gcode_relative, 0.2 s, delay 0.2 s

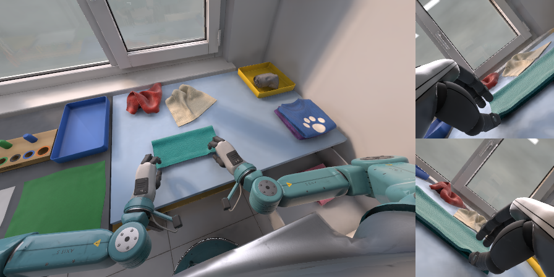R 447 -137 748, 62 15 -77, 77 6 63, 21, tips 15 29 124, 21 65 125, 4 64 126. L 452 56 748, 60 -18 -78, -77 10 -63, 21, tips 15 -29 124, 21 -65 125, 4 -65 125. Base. Head -20 54. Camera 203 -25 1203, 55 -20 -81, -34 -94 0

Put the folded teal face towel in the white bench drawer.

T1 G91 G1 X-0.1 Y0.1 Z0.7 A0.0 B0.0 C0.0 S20.8
T2 G91 G1 X0.0 Y0.0 Z0.0 A0.0 B0.0 C0.0 S20.9
